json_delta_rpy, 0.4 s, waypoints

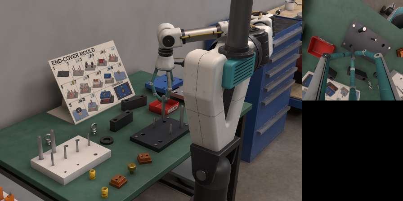R 477 -421 982, 0 0 -100, 1 100 0, 10, tips 0 -10 198, 12 7 199, -9 5 199. Base. Camera -462 926 1735, 54 -73 -42, -79 -61 3

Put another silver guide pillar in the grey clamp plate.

{"arm": {"position": {"x": 1.0, "y": -7.9, "z": -2.5}, "rotation": {"roll": 0.0, "pitch": -0.1, "yaw": 0.0}, "grip": 0.00, "thumb": {"thumb_x": 0.0, "thumb_y": 13.2, "thumb_z": -5.0}, "index": {"index_x": -21.0, "index_y": -12.0, "index_z": -10.0}, "middle": {"middle_x": 20.0, "middle_y": -9.0, "middle_z": -9.0}}, "base": {"forward": 0.0, "left": -0.2, "turn_left": 0.0}}
